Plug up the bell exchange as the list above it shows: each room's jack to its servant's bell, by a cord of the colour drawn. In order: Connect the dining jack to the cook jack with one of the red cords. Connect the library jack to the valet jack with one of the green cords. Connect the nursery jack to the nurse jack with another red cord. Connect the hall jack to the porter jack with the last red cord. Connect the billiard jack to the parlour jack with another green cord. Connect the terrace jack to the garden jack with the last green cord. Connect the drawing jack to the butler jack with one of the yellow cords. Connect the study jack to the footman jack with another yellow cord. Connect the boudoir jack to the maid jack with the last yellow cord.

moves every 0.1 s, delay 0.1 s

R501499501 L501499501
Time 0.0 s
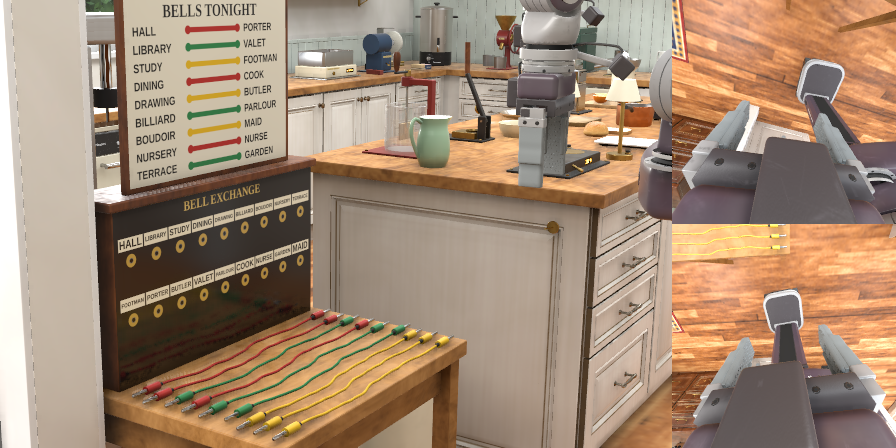C513 R587549685501600500545500589094e646457684 L565560568500600500545501589094e610456592

B502502499
B508509497
B515517495
R496501498 B522525492
B529533489
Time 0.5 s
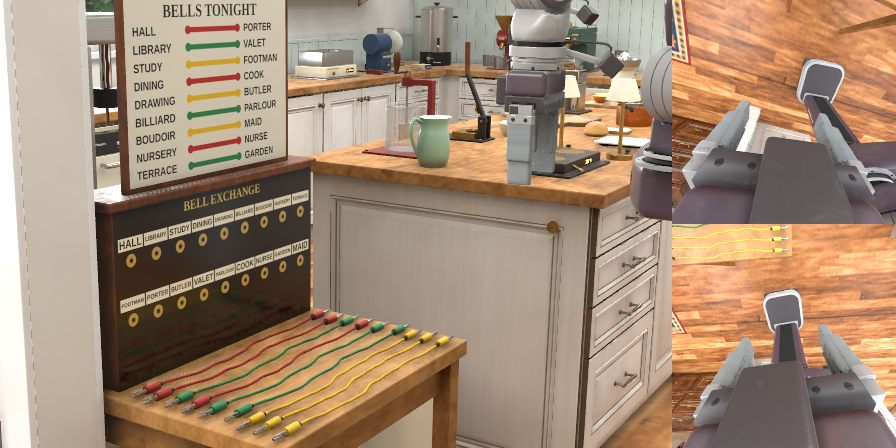C513 R581549684500600500546500589094e638457681 L557559567499600499547501589094e601456590

B535540487
B538544486
B541546485
B544549484
B543549484
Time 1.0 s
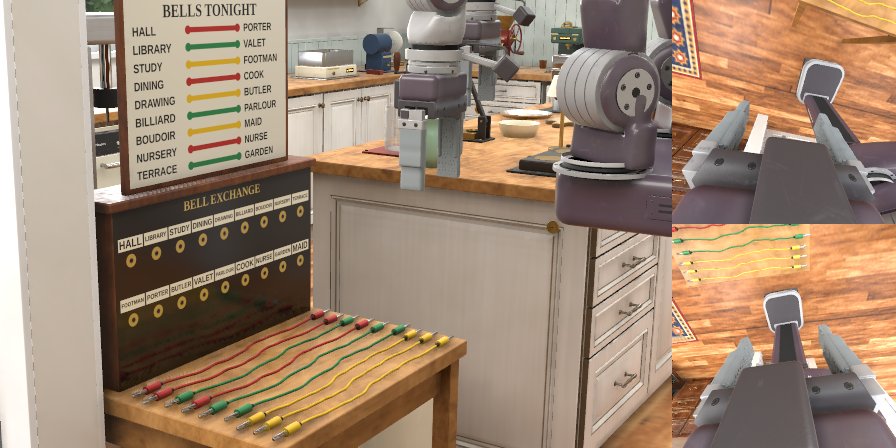C513 R555549676501600500550500586094e617457672 L526560561500600500551500586094e576456583

B542547485
B539544486
B534539487
L504498501 B529533489
B523526492
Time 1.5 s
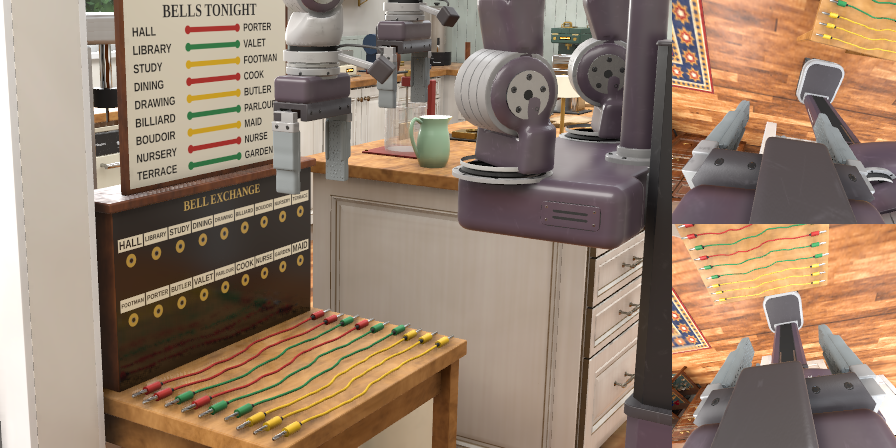C513 R525549670501600500555499583094e585457662 L489560556500600500556500583094e538456575

B517519494
B509510497
hold
hold
hold
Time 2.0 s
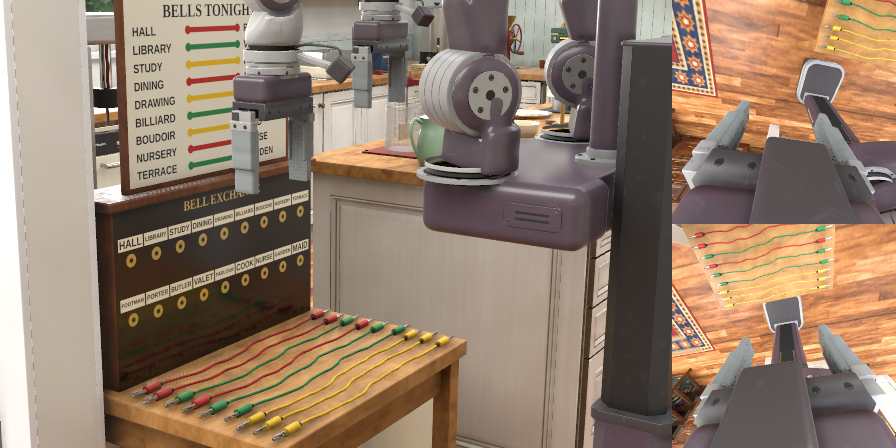C513 R519549669501600500556499583094e579457660 L482560556500600500557500582094e531456574

hold
hold
hold
R500504500e500505500 L500504500e501505500
R502512501e500513500 L502511501e501513500
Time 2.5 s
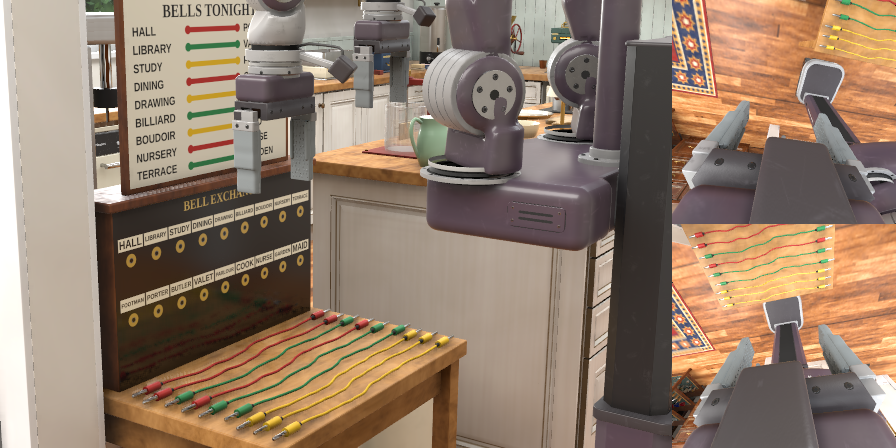C513 R519550669501600500556499583094e578458660 L482561555500600500557500582094e530457573

R503519501e500519500 L503519501e500519500
R502524501e499521500 L502524501e497521499
R501524501e498521500 L501524500e497521499
R500521500e499520500 L500521500e499520500
R500520500e500520500 L500520500e500520500
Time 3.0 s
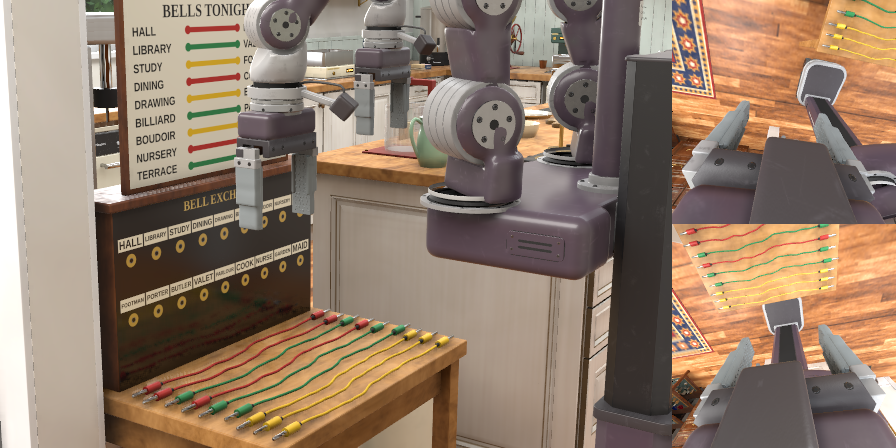C513 R520562669501600500556500583094e577469660 L483573556500600500557500582094e529468573

R501516500e502520500 L501515501e503519501
R502509501e504516500 L502508501e505515502
hold
hold
hold
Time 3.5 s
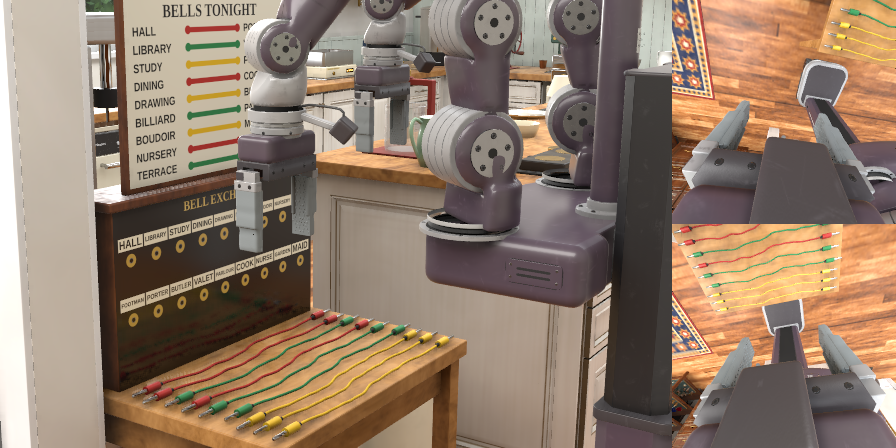C513 R520567669501600500556500583094e579475660 L483577556500600500557501582094e531474574

hold
hold
L499501502500500501500
L491504506500500503500
L479508515500499506500
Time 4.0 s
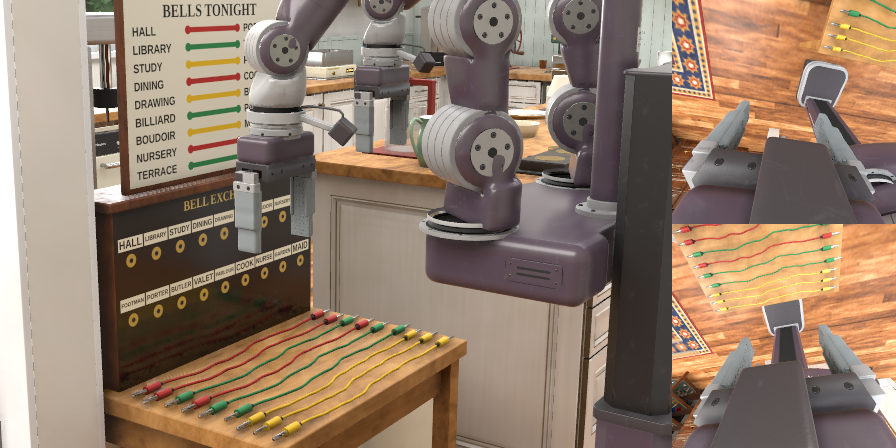C513 R520567669501600500556500583094e578475660 L482578556498600500557501582094e530474574

L466514527500499511500
L456519540501498515500
Re500499500 L451521554503497518500e476513513
L452521567505497521500e475515520
Re500499500 L459520578509497522500e477517526
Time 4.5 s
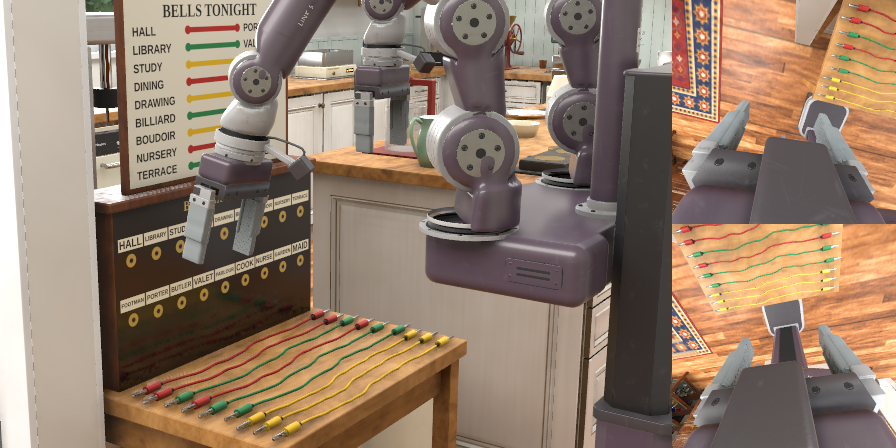C513 R520567669501600500556499583094e578475660 L457589581471596502551514585094e516480579

L469518585512496523500e479519532
Re500500500 L482515586514496522500e487522537
Re500499500 L493508587516498520500e497523539
Re499498500 L505506578516500517500e501522537
L512504563515500514500
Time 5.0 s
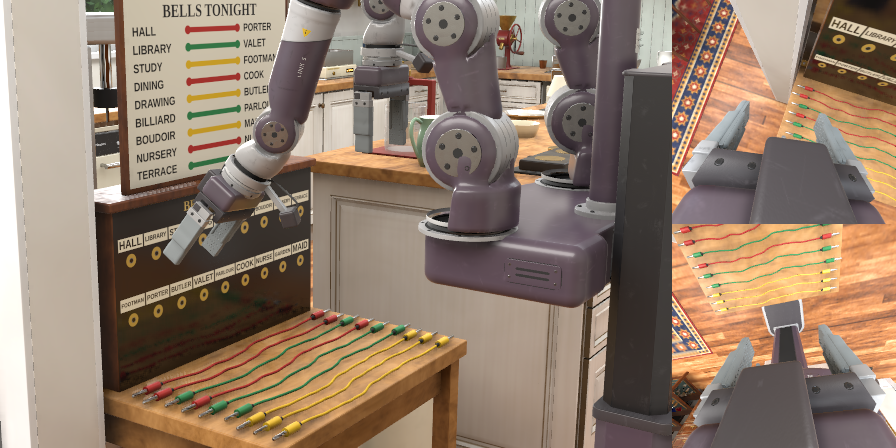C513 R520567669501600500556499583094e578474660 L448598625439576520540509591094e509491599

L514502547513501511500
L512501533511502508500
L508500518507502505500
L504499507503501502500
hold
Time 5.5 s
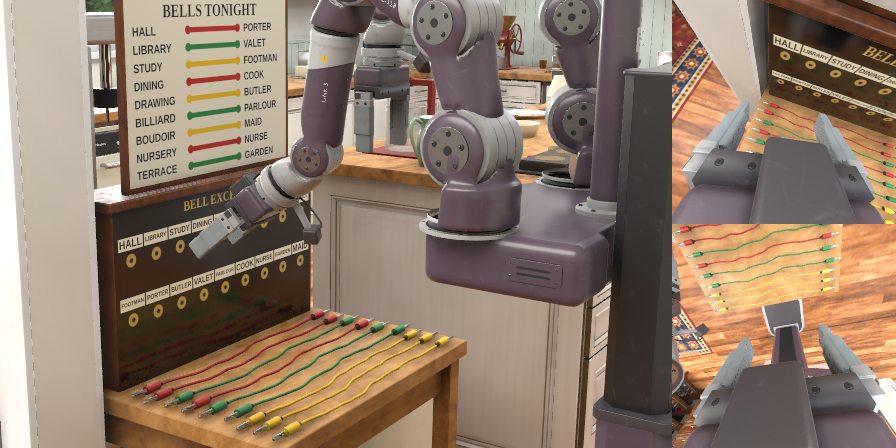C513 R520567669501600500556500583094e578474660 L452599640430564531540500591094e510497608

hold
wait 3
L502498499
hold
hold
hold
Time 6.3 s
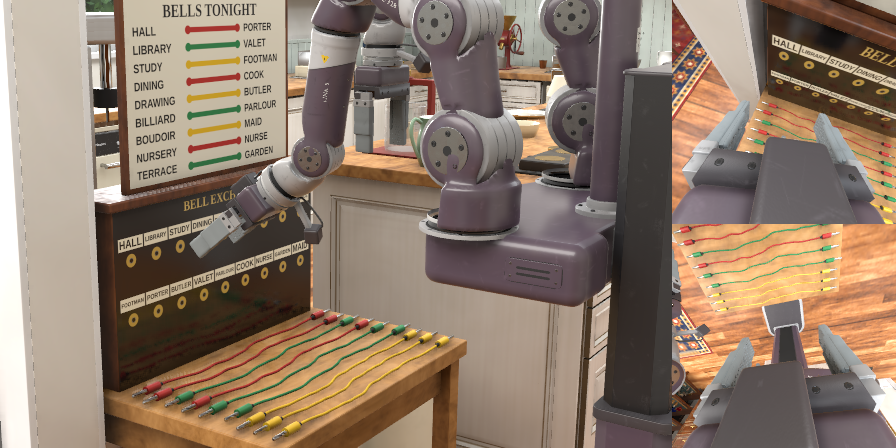C513 R520567669501600500556500583094e578474660 L453599640430564531541500591094e511497608

R500500500
R496504501500500502500
R489510504499500506500
R482517508499501510500
R476523513500501513500
R472528519502502516500
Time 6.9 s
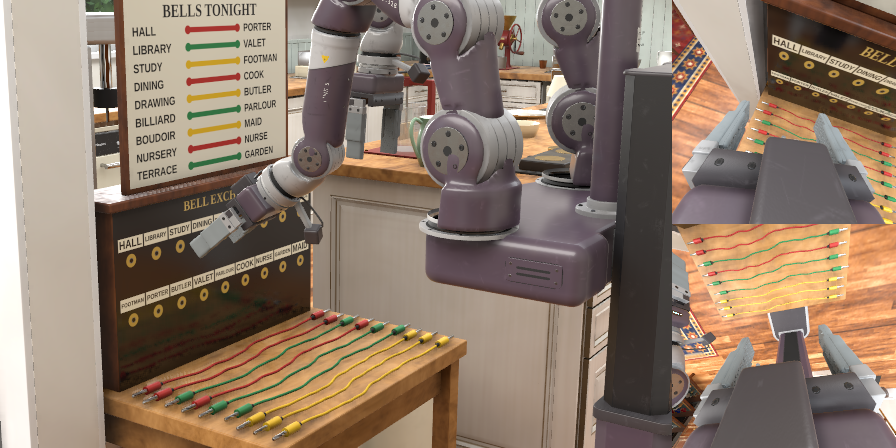C513 R513573672491600499557506582094e573476662 L453599640430564531541500591094e511497608

R471530527504503519500
R472530535507504521500
R478528542511506521500
R487526548514508520500
R497522551516508517500
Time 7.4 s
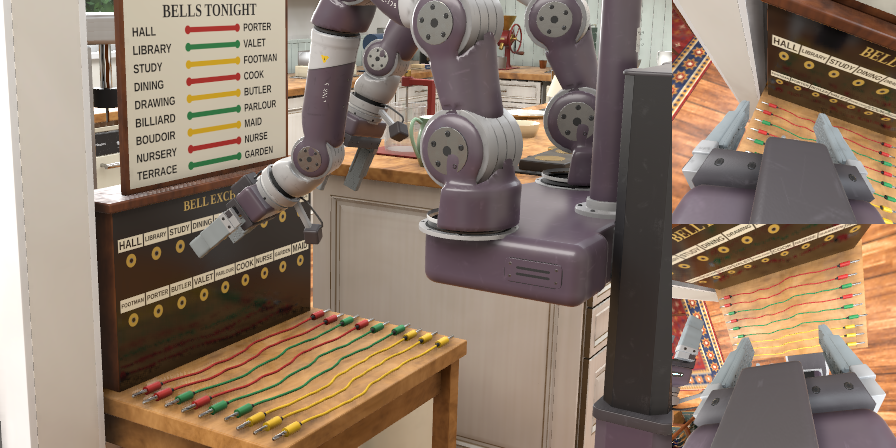C513 R498590690458590513559516579094e562483670 L453599640430564531541500591094e511497607

R506518551518508515500
R513514548519508512500
R517509541518508508500
R518506532516507505500
R516503523513506503500
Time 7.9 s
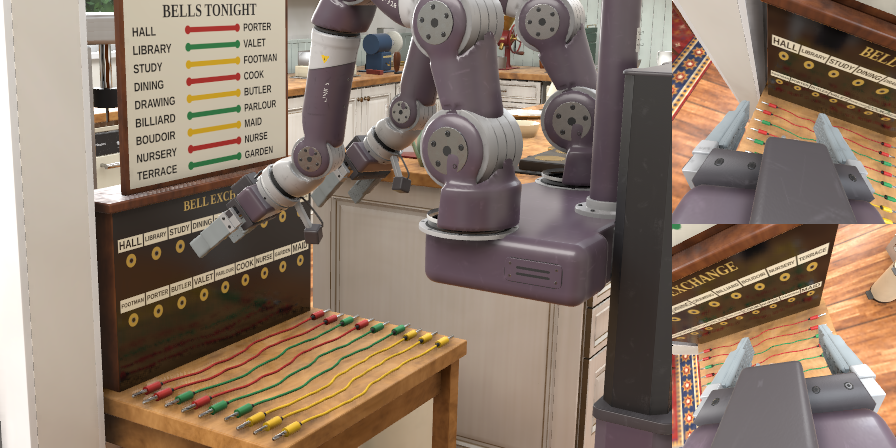C513 R503598714445571544566506575094e554492679 L453599640430564531541500591094e511497607

R511501513508504502500
R506500506
R503500501
hold
hold
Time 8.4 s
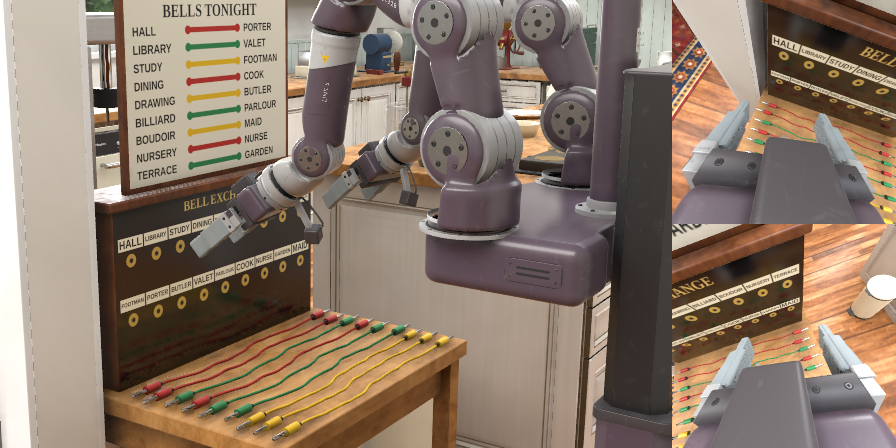C513 R506599720445565553570500572094e553494680 L453599640430564531541500591094e511497608

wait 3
R502498499
hold
hold
Re514507491
Re514507491
hold
hold
R499507503500504500460 L497507500500496500460
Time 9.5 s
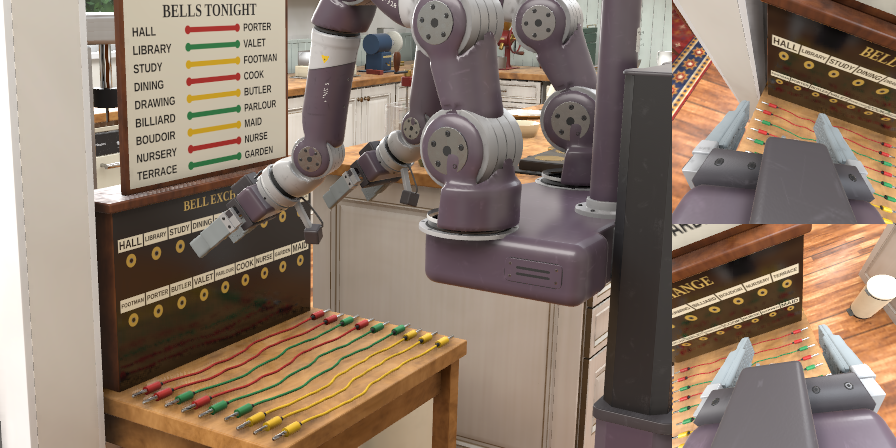C513 R506599720445565553570500572094e553494680 L453599640430564531541500591094e511497608

R497516506500509500460 L493515500500491499460
R494522510499513500460 L489522501499487499460
R493526512499516499473 L487527501499484499468
R493528512499517499500 L487528501500482499500
R494528511499517500500 L488527501500482499500
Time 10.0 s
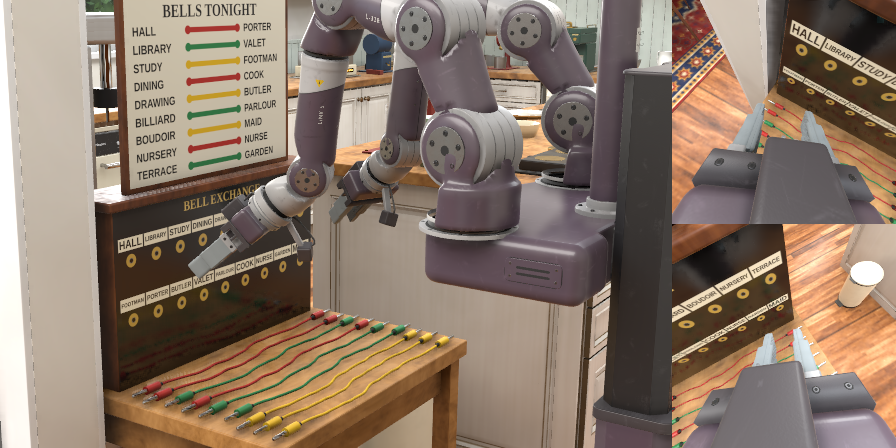C513 R503612726461566564585500552027e541506681 L446612641426566512516500599054e504508619

R494528511499517500500 L488528501499483499500
R494528512499517499500 L488528501499483499500
R494529512499518499500 L487528501500482499500
R494528512499517500500 L487528501500482500500
R494528512499517500500 L488529501500483499500
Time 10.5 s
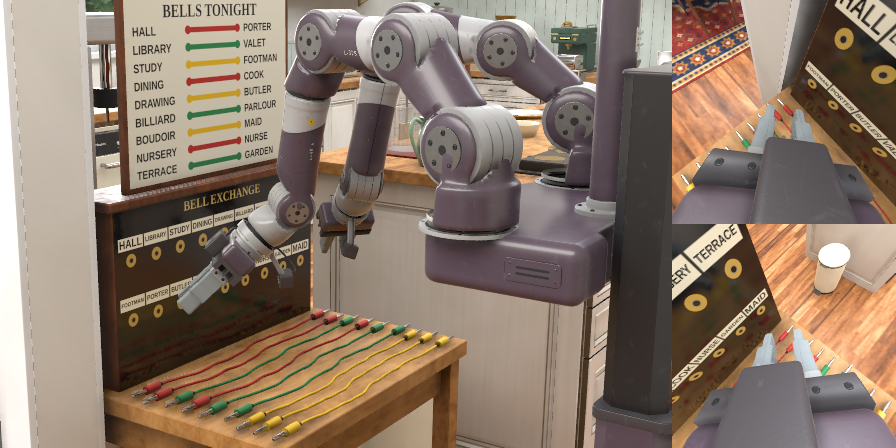C513 R500626732482568571597500525027e532519682 L439626642427568490486500599026e499521628

R493527512499517500500 L488528502501483499500
R493528511499517501500 L488528501501483499500
R494529511499517501500 L488529501500483499500
R494528511498517500500 L488528502501483499500
R494527511498516500500 L489527502501483499500
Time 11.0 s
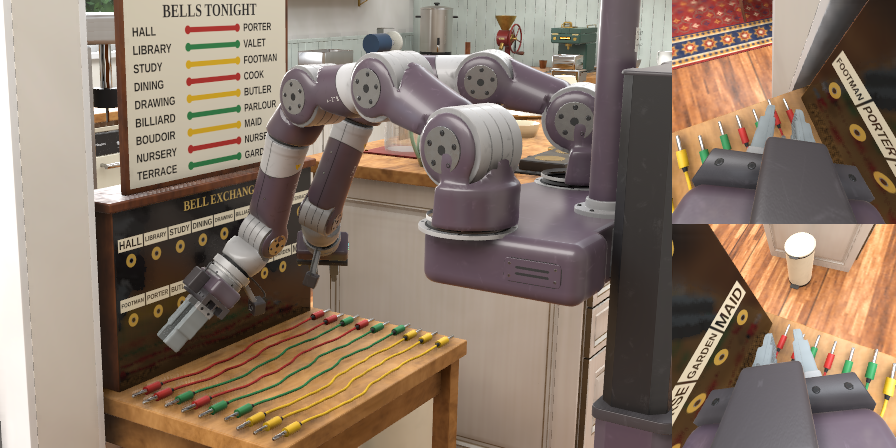C513 R495644739508570571599500488027e523544685 L431644644438570465451500587026e493546636

R495522509499513501500 L491522501501487500500
R497515506500509501500 L494516500501491500500
R499507503500505501500 L497507500501495500500
hold
hold
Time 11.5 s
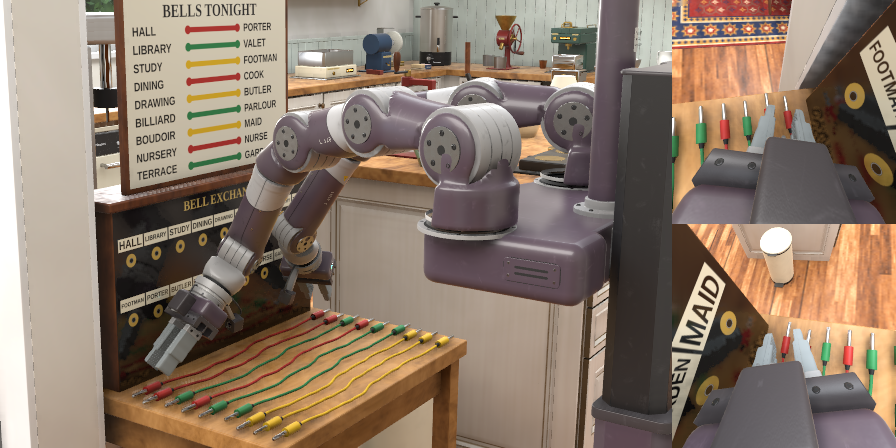C513 R493652742519570568596500473027e523557686 L428652644445571457438500579026e491559636

hold
R498510500500499500500 L495508504500501500500
R497522501499499500500 L490516507
R498524501 L492519505500501501500
R499520501500499500500 L497517502
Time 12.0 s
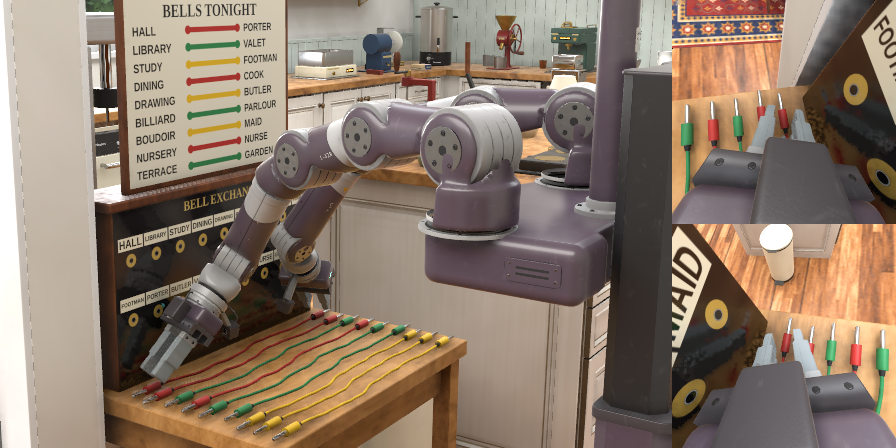C513 R492659743519571568597500474027e524565686 L425657646444571457439500579026e491568635

R500511499 L500509501500501500500
L501502500500501500500
R501499499
R501499500500500500473 L501499499500500500474
hold
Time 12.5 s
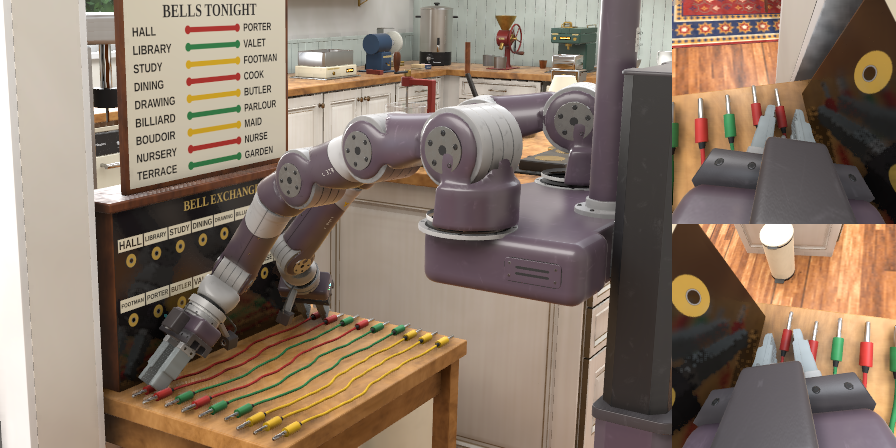C513 R492662743518571568597500475026e525569685 L424660647444571457440500580014e492572635

hold
hold
hold
hold
R503486496500498501500 L504486498501501500500
R505474492500496501500 L508473498501504501500
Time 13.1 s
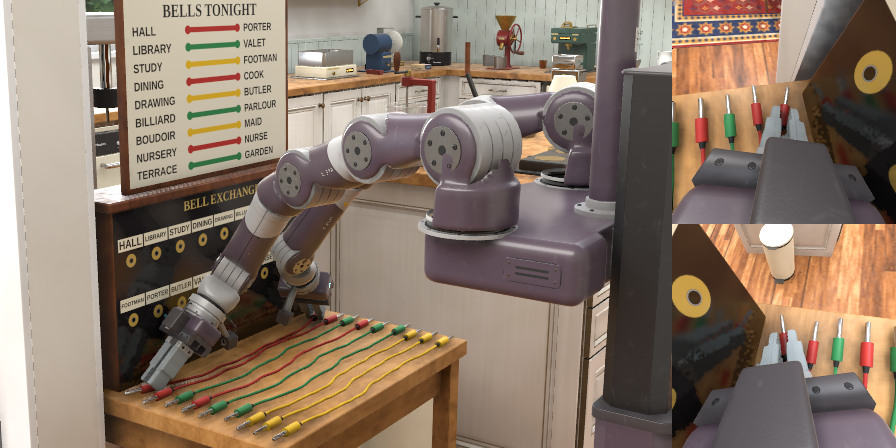C513 R492662743518571568597500475013e525569686 L425660647444571457440501580013e492572635

R502471486500491501500 L513466503500509501500
R499475480501486501500 L518465508500514500500
R497479477501484501500 L519467512500516500500
R496482477500482502500 L519470513500517500500
R495484478499482502500 L518472514500518500500
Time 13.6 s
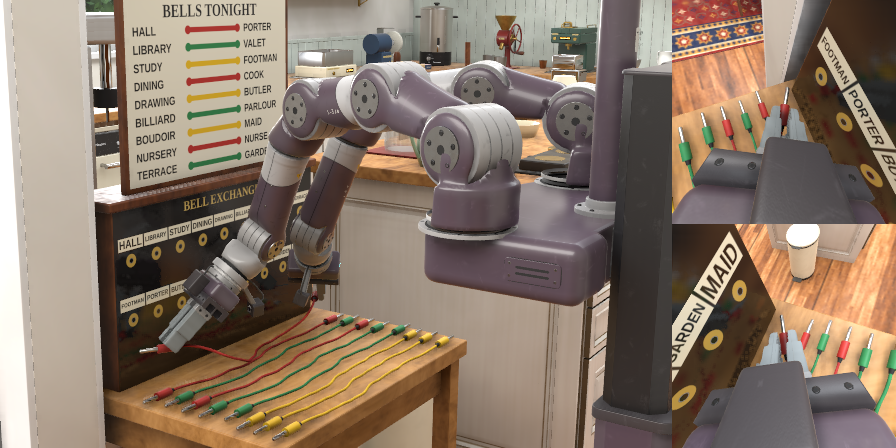C513 R491648732496570571600503502013e523545681 L433641652433570475463499593013e496542638

R495484478499482502500 L518473514501518499500
R495484478500482502500 L519473514501518499500
R495485477500483502500 L519473513501517500500
R495484477499483502500 L519472514501518500500
R496484478499482501500 L519472514500518500500
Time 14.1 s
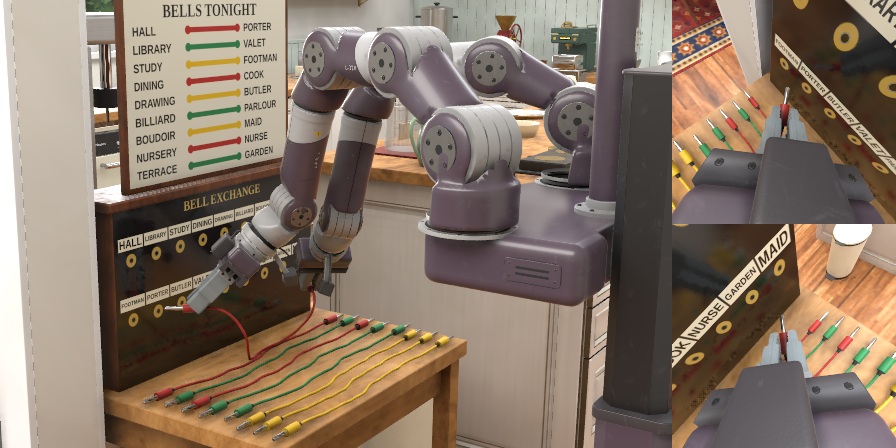C513 R488639720470570564593507535013e525532676 L444627659429570500497497600013e503524635

R495484478499482501500 L519472514500518500500
R495485478499482502500 L519473514501518499500
R495485477499482502500 L519473515501518499500
R495484477499482502500 L519473515501518500500
R494484478498482502500 L520473514501518500500
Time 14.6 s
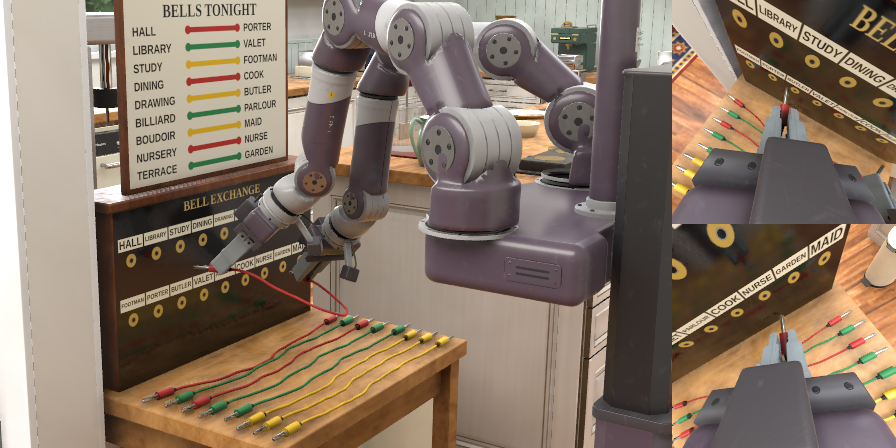C513 R485631707449570549576510564013e530523674 L454612667433570524530497595013e510510628

R492487480498483502500 L519474515501518499500
R484497485499484501500 L512482520501518499500
R476508492499485501500 L504492523501516499500
R475515501499490501500 L494505520501510499500
R480516506 L489513514
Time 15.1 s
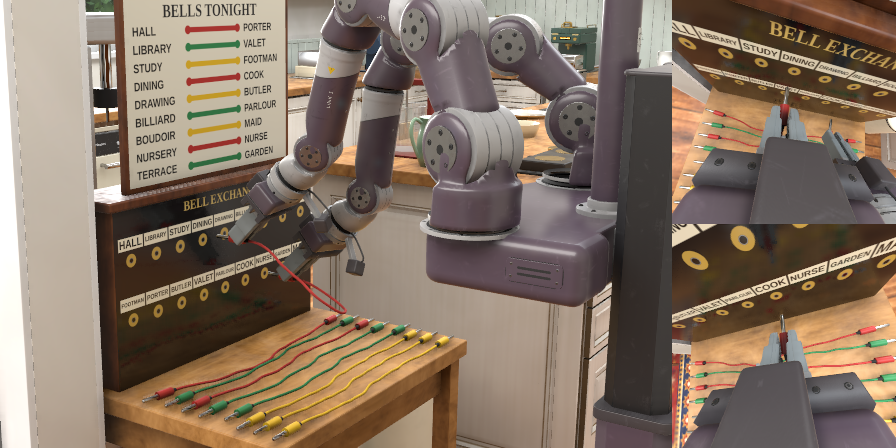C513 R476632701436570531556514582013e530524677 L458606677443571542555495583013e512506624

R490510505 L492509507
L499502502
hold
hold
hold
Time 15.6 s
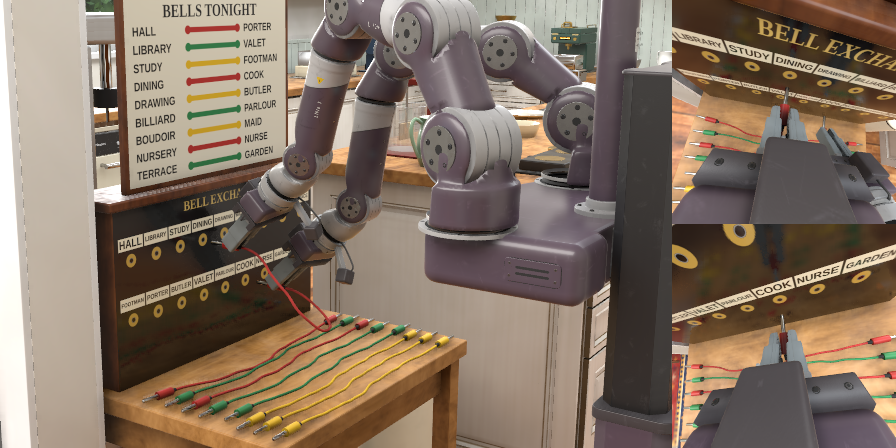C513 R474635702436570531555514582013e529528678 L456608679443571543556495583013e510509626

hold
R499500501 L499499500
R499499501 L499499500
hold
hold
